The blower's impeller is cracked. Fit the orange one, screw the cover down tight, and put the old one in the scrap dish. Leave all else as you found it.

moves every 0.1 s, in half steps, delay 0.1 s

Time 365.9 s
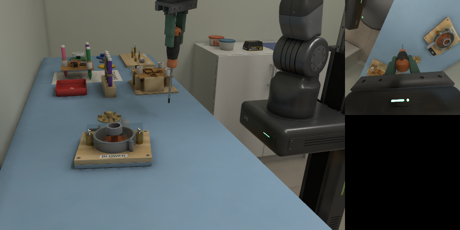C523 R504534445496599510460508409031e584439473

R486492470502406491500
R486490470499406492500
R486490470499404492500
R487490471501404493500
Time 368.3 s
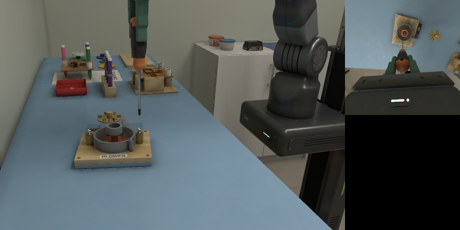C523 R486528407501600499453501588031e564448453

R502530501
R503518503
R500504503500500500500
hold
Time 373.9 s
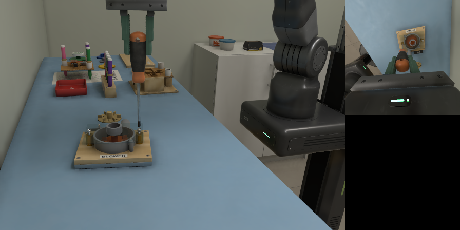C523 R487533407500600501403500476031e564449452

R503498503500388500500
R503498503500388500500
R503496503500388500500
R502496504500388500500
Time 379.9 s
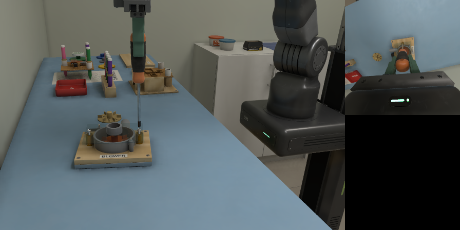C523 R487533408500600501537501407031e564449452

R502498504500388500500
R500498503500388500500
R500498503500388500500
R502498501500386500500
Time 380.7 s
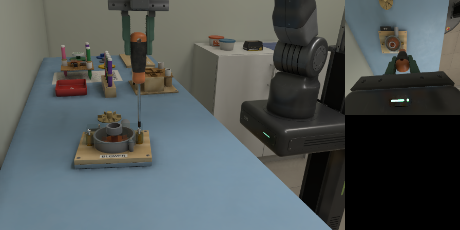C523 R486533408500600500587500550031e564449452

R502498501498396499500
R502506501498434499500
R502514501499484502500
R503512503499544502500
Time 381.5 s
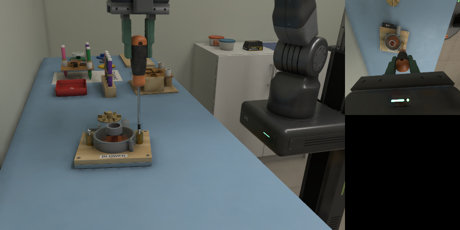C523 R487535408499600500599501515031e564449452

R502504501500614500500
R503504500500616500500
R502504501500616500500
R502504501500614500500
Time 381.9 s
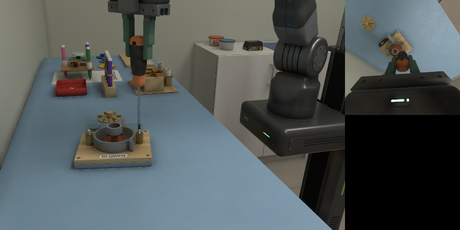C523 R487535408499600500576501435031e564449452

R502504501500614500500
R502504501500616500500
R502504501500616500500
R502504501500614500500
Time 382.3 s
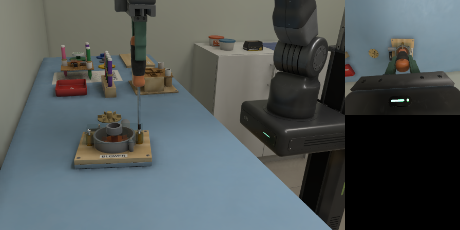C523 R487535408500600501500501400031e563449452

R502504501500614500500
R502504501500616500500
R502504501500616500500
R500504503500614500500
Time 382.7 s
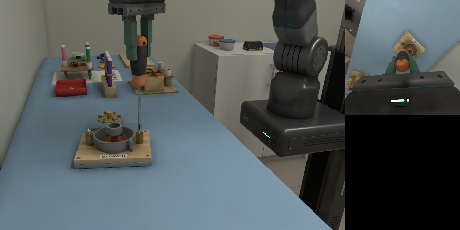C523 R487535407500600500425500434031e563449452

R500504503500614500500
R499504502500616500500
R499504502500616500500
R500504503500614500500
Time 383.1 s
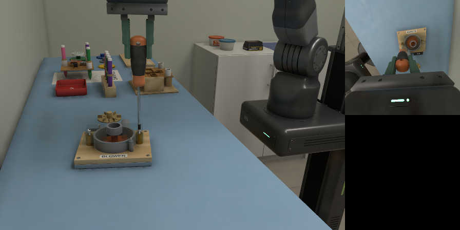C523 R486535407501600500401501514031e563449452

R500504503502606501500
R502504501502568501500
hold
hold
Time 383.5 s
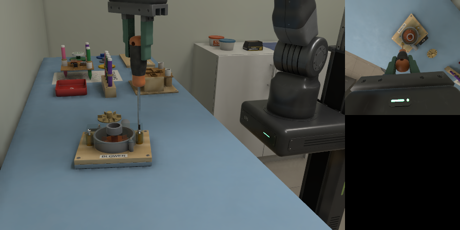C523 R486535407500600500420500560031e563449452

R500504503500502500500
R500502503
R502494504
R503486503500492500500
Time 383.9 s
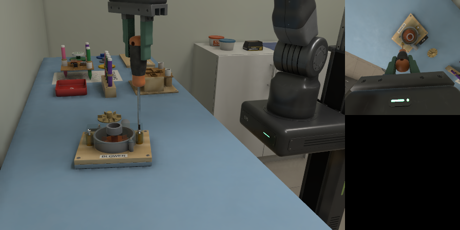C523 R486535407500600500420501561031e563449452

R503486503500452500500
R502494501500412500500
R502498501500392500500
R503498503500388500500
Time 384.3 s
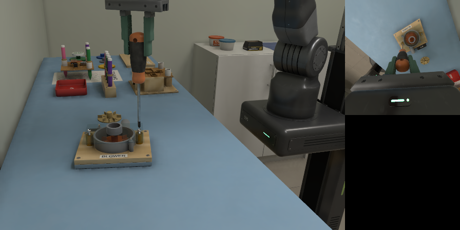C523 R486533407501600500400501508031e563449452

R503498503500388500500
R503498503500388500500
R503498503500388500500
R503498503500388500500
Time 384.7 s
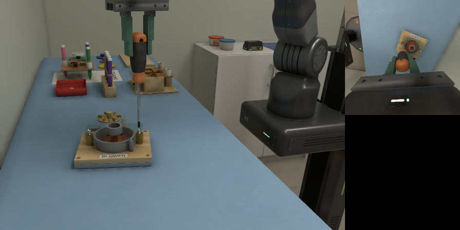C523 R487533407500600501436501423031e564449452

R503498503500386500500
R503498503500386500500
R502496504500388500500
R500496503500388500500
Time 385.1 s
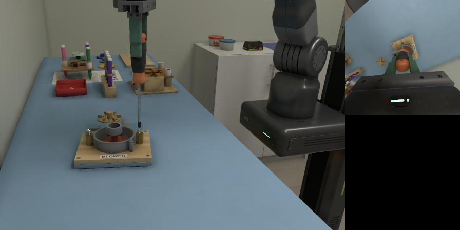C523 R487533408500600501506501400031e564449452

R500498503500388500500
R502498504500388500500
R502498504500386500500
R502498501500386500500
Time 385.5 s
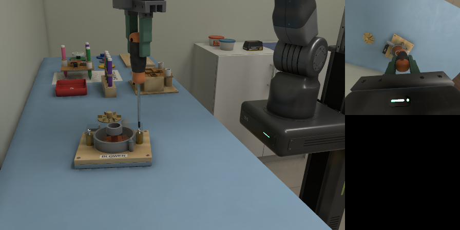C523 R487533408500600500579500439031e564449452

R502498501500388500500
R500498503500388500500
R500498503500388500500
R502498501500388500500
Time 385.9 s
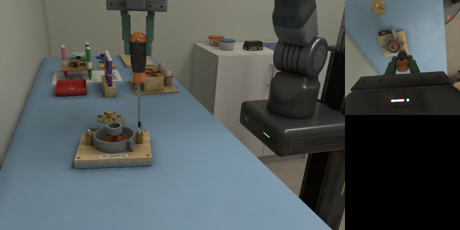C523 R486533408500600500595500530031e564449452

R502498501500386500500
R502498501499394502500
R502506501497436500500
R502514501500486500500
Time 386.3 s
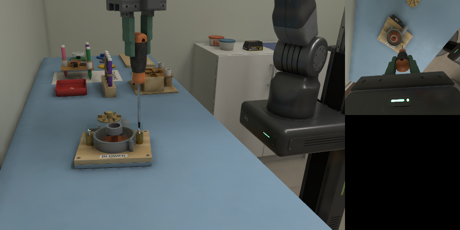C523 R486534408500600499562501579031e564449452

R502512501500544500500
R503504503500590500500
R503504503500610500500
R503504503500614500500
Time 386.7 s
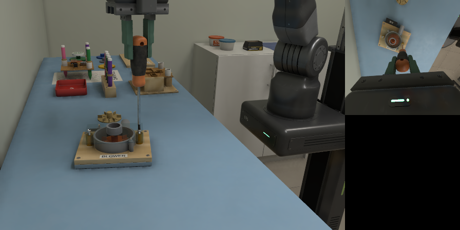C523 R486535408499600500597501525031e563449452

R503504503500614500500
R503504503500614500500
R502504501500614500500
R502504501500616500500
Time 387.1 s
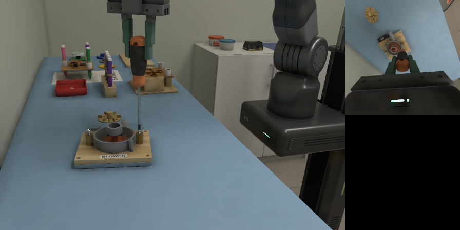C523 R487535408499600500588501453031e564449452

R502504501500616500500
R502504501500614500500
R502504501500614500500
R502504501500614500500
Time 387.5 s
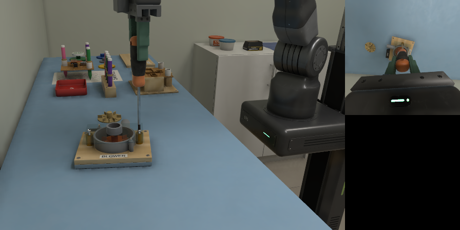C523 R487535408500600500512500401031e563449452

R502504501500616500500
R502504501500616500500
R502504501500614500500
R502504501500614500500
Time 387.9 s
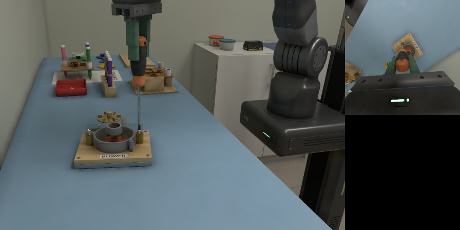C523 R487535407500600500441500419031e563449452

R502504501500616500500
R500504503500616500500
R500504503500614500500
R500504503500614500500
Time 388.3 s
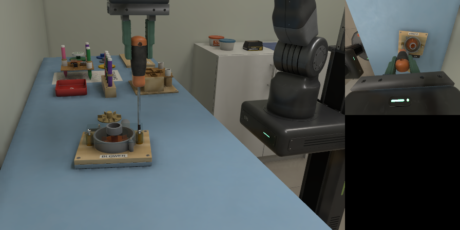C523 R487535407500600500400500492031e563449452

R500504503500614500500
R500504503501608498500
R500504503501568498500
hold
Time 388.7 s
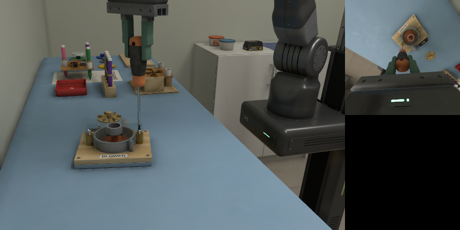C523 R486535407501600500419501559031e563449452

R503504503502506501500
hold
hold
R500494503
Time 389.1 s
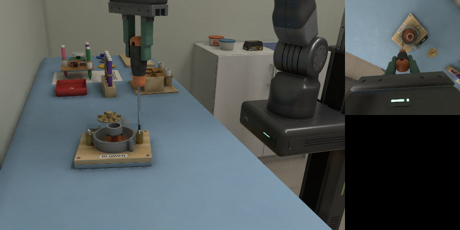C523 R486535407500600500420500561031e563449452

R500486503501492498500
R502486501500452500500
R504494501500410500500
R503498503500392500500
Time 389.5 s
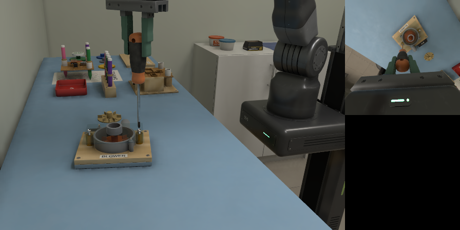C523 R486533407500600501402500519031e563449452

R503498503500388500500
R503498503500388500500
R503498503500388500500
R503498503500388500500
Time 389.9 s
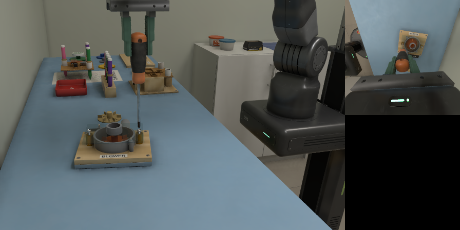C523 R487533407500600501415500447031e563449452

R503498503500388500500
R503498503500388500500
R502498504500386500500
R502496504500386500500
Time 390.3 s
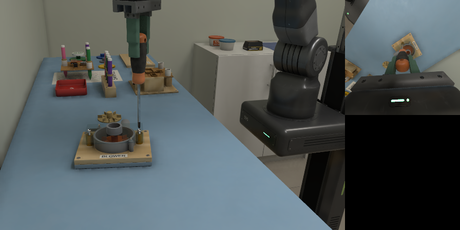C523 R487534408500600501495501400031e564449452

R500496503500388500500
R500498503500388500500
R502498504500388500500
R503498503500388500500
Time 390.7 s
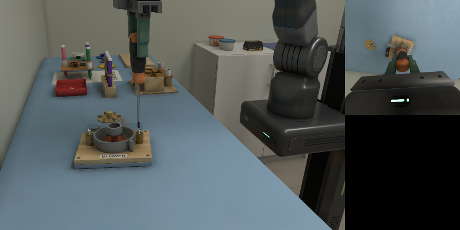C523 R487533408500600500564500423031e564449452

R502498501500386500500
R500498503500386500500
R500498503500388500500
R502498501500388500500
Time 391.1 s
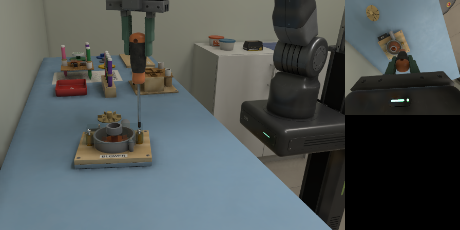C523 R486533408500600500600500499031e564449452

R502498501500388500500
R502498501500388500500
R502498501499394502500
R502506501499434502500
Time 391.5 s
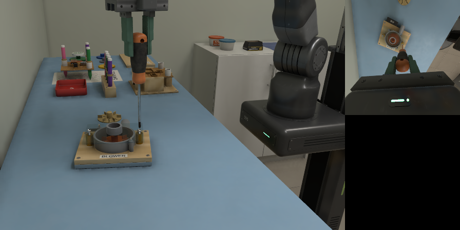C523 R486534408500600500568500573031e564449452

R500514503500486500500
R502512501500544500500
R503504503500590500500
R503504503500610500500
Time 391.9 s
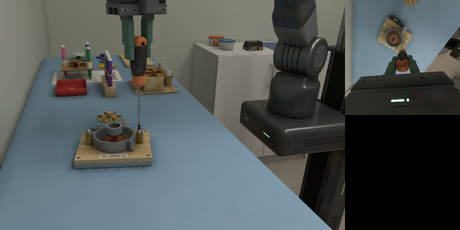C523 R486535408500600500584501554031e563449452

R503504503500614500500
R503504503500614500500
R503504503500614500500
R502504501500614500500
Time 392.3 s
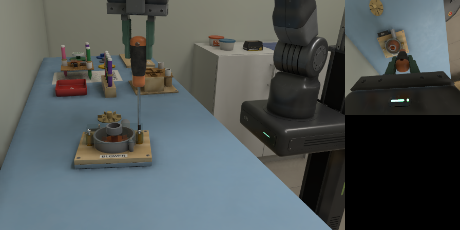C523 R487535408499600500596501473031e564449452

R502504501500616500500
R502504501500616500500
R502504501500614500500
R502504501500614500500
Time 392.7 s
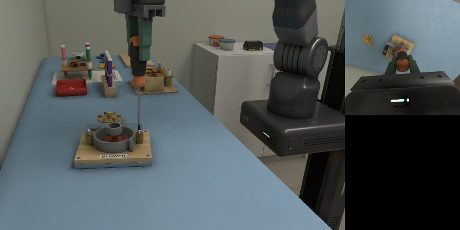C523 R487535408500600500532500405031e563449452

R502504501500614500500
R502504501500614500500
R502504501500616500500
R502504501500616500500
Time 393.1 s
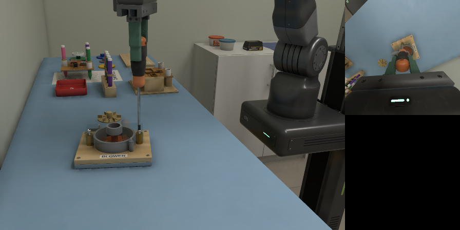C523 R487535407500600500459500409031e563449452

R502504501500614500500
R502504501500614500500
R500504500500616500500
R499504502500616500500
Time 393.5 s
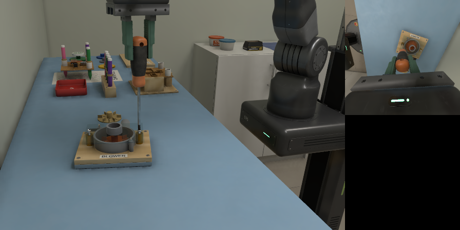C523 R487535407500600500402500482031e563449452

R500504503500614500500
R500504503500614500500
R500504503500608500500
R500504503500568500500
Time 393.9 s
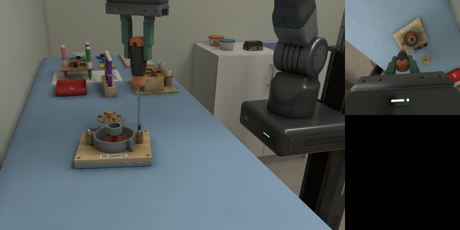C523 R486535407500600500414501552031e563449452

hold
hold
hold
R502494501
R502486501500494500500
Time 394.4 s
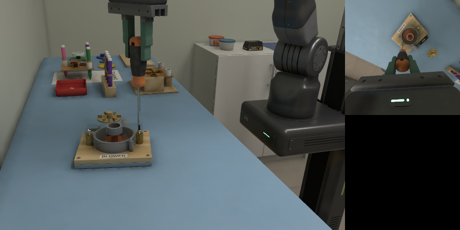C523 R486535407500600500420501560031e563449452

R503486503500454500500
R503494503500410500500
R503498503500392500500
R504498501500388500500
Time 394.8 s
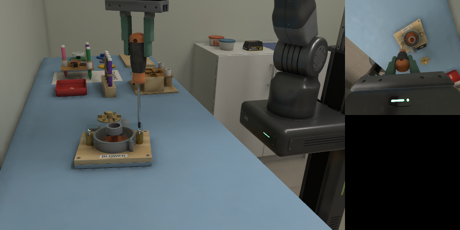C523 R486534407501600500400501508031e563449452

R503498503500388500500
R503498503500388500500
R503498503500388500500
R503498503500388500500
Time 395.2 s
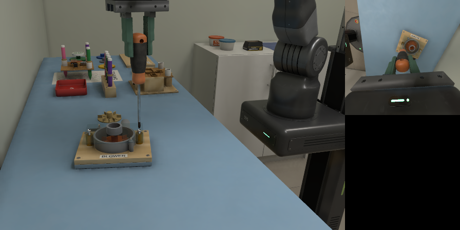C523 R487534407500600501428501430031e564449452

R502498504500388500500
R500498503500388500500
R502496501500386500500
R503496503500386500500
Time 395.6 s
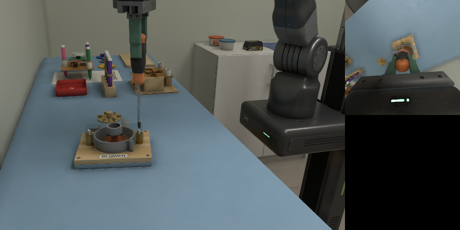C523 R487533407500600501517501401031e564449452

R502498504500388500500
R500498503500388500500
R500498503500388500500
R502498504500388500500
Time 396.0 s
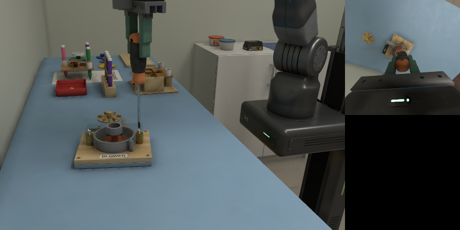C523 R487534408500600500585500447031e564449452

R502498504500386500500
R502498501500386500500
R500498500500388500500
R502498501500388500500
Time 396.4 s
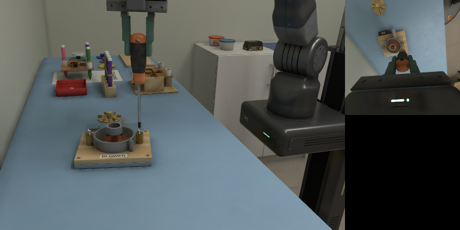C523 R486534408500600500598500520031e564449452

R500498503500388500500
R500498503498396499500
R502506501498434499500
R502514501499476502500
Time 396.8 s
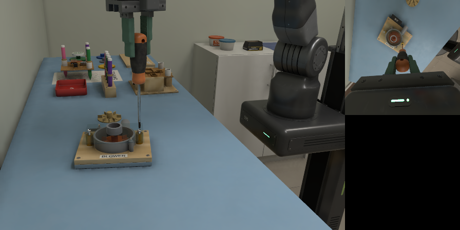C523 R486534408501600500562500579031e563449452

R503512503
R503504503
hold
hold
R502504501500536500500
